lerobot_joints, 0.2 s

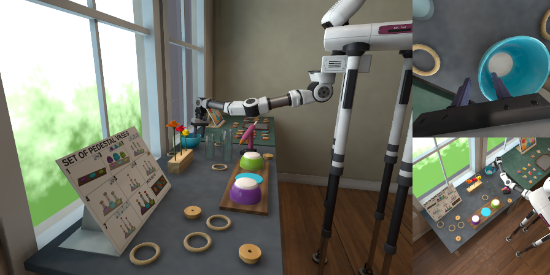R joints -25 73 67 45 -56 -91 14, 938 69 849, 6 9 -99, 50 86 11, 45. Torso joints 679. Base. Camera 185 1440 1255, 44 -86 -26, -89 -45 0
{"j1.pos": -25.0, "j2.pos": 73.0, "j3.pos": 67.2, "j4.pos": 45.2, "j5.pos": -56.2, "j6.pos": -91.3, "j7.pos": 14.4, "grip.pos": 41, "t1.pos": 679.3, "forward.pos": 0.0, "left.pos": 0.0, "turn_left.pos": 0.0}

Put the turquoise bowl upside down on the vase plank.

{"j1.pos": -25.0, "j2.pos": 73.0, "j3.pos": 67.2, "j4.pos": 45.2, "j5.pos": -56.2, "j6.pos": -91.3, "j7.pos": 14.4, "grip.pos": 5, "t1.pos": 679.3, "forward.pos": -0.1, "left.pos": 0.2, "turn_left.pos": 0.0}
